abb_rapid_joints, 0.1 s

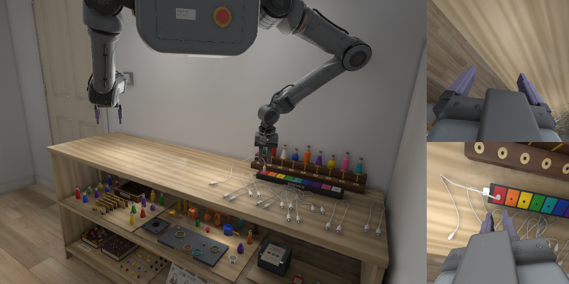R joints -15 72 -50 123 -23 -52 117, 179 -335 101, 15 -6 -99, -37 -93 1, 23. L joints 26 10 -7 74 54 -105 -51, 544 347 206, 0 0 -100, 0 -100 0, 94. Torso joints 787. Base. Camera -800 120 479, 94 -22 -28, -21 -98 3
T_ROB_R: MoveAbsJ [-14.7,72.4,-50.4,123.5,-22.9,-51.6,117.4], vmax, fine, tool0;
T_ROB_R: g_MoveTo 22.9;
T_ROB_L: MoveAbsJ [25.5,10.1,-7.0,74.3,53.7,-105.0,-50.7], vmax, fine, tool0;
T_ROB_L: g_MoveTo 94.0;
Set_torso [786.7];
Set_base [0.0,0.0,0.0];

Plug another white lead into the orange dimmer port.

T_ROB_R: MoveAbsJ [-10.4,70.2,-46.6,122.6,-46.7,-45.4,132.8], vmax, fine, tool0;
